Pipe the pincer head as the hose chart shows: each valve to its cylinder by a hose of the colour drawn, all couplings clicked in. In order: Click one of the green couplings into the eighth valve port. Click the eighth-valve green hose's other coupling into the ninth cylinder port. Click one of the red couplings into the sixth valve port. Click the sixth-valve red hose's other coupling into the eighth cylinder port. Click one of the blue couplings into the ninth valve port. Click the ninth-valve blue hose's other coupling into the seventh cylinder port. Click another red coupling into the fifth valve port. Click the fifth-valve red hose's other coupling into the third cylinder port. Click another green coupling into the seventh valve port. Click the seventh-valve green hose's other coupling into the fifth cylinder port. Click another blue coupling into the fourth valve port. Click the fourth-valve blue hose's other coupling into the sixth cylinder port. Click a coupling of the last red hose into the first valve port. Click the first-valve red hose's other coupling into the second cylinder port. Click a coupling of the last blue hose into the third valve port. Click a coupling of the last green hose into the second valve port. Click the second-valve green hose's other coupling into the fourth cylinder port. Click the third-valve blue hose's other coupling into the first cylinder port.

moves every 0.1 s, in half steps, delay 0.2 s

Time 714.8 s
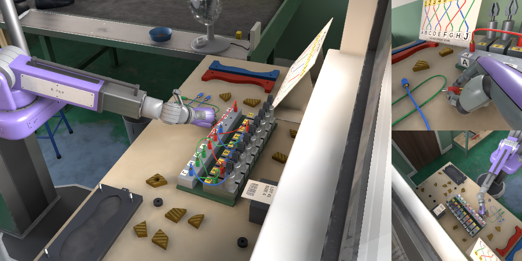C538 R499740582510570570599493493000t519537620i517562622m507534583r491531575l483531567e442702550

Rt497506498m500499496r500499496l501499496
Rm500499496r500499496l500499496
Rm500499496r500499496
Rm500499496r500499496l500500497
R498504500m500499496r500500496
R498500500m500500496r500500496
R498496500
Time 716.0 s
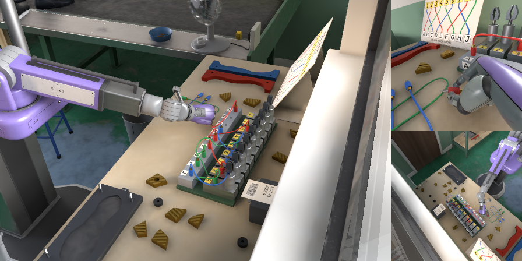C538 R498734583509570570600493493000t517535620i516561622m507532571r492528565l483531557e442697550

R498398502476492493500i500496499m500501504r500501501l500500504
R498414502472492492500t500504499i501496499m500500502l501500503
R498454500t500507498i501493498m501500500r500500498l501500501
R500486498496498499500t500508498i501493498m500500498l501500499
R500498498t499497502i499507501m499504513r499502511l499502512
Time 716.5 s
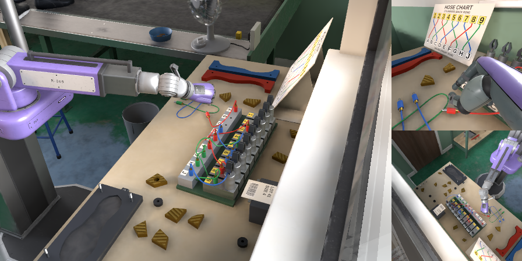C538 R498715583510580559599489498000t516538620i517556621m507533573r492529567l483531559e441678553

Rt499498503i499506502m499504514r499502512
Rt499499502i499506501
Rt500503501i499505501
Rt500505500i500501500
Ri500497499
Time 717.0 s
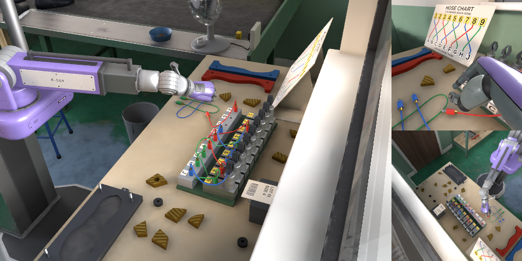C538 R499715583509580560599489499000t515539622i516561622m506536586r491531578l482532570e441678553

Rt500504500i501497500
Ri500502501
hold
Ri499500500
R499506496502496502500t500494499i500499500
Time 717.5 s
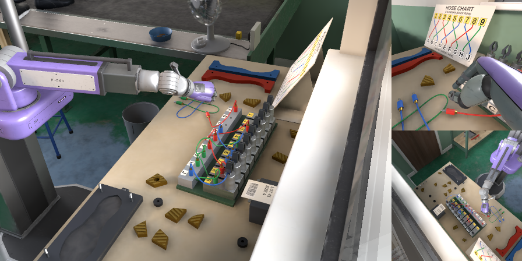C538 R499715583509580560599489499000t515540623i516562622m506537587r491531578l482532570e441678553

R502524491507490505500t500490499i500502500
R507544486510484510500t499488499i499506501
R508556482513480513500t500492500
R508558482515478513500t500496500
R507554484515480511500i500501500
R504538489510486508500
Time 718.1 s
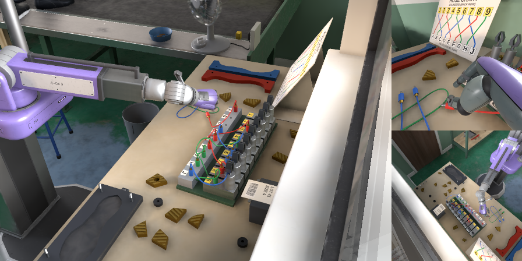C538 R500726580494574567599497512008t515529622i515567623m506537587r491531578l482532570e451688544

R500518492
hold
R500500498
hold
R498500500
